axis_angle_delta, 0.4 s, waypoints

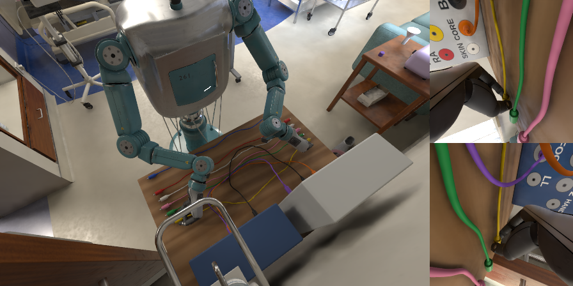R 541 -303 811, -8 -82 -57, 100 -9 0, 1, tips 15 35 124, 16 59 126, 6 44 69. L 538 320 811, -6 82 -57, -100 -7 0, 2, tips 15 -34 124, 16 -58 126, 6 -44 68. Base. Camera 728 -239 1582, -45 24 -86, 51 86 -3

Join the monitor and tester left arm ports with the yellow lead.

right position: 0.0 0.7 3.7; rotation: 0.06 0.06 1.00 4.6; gripper: 0.0; thumb: 0.1 0.8 -0.2; index: 0.2 -1.0 -0.3; middle: 0.0 0.0 -0.4
left position: 0.0 -0.7 3.7; rotation: -0.01 0.02 -1.00 4.6; gripper: 0.1; thumb: 0.1 -0.9 -0.2; index: 0.1 1.0 -0.3; middle: 0.0 0.0 -0.4
